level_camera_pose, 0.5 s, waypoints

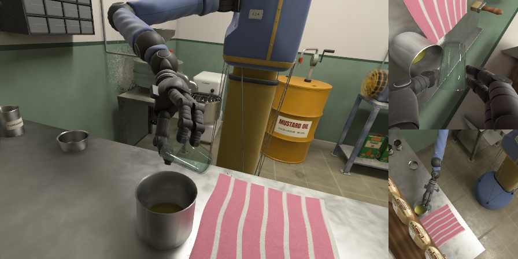R -14 216 374, 23 45 -86, 49 -82 -30, 53, tips 0 -40 176, 15 35 178, -15 36 178. Camera 1288, 4 43 90, 100 -9 0
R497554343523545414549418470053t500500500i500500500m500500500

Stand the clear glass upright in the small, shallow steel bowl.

R473553362493547412585456470039t500524493i500481495m500481495
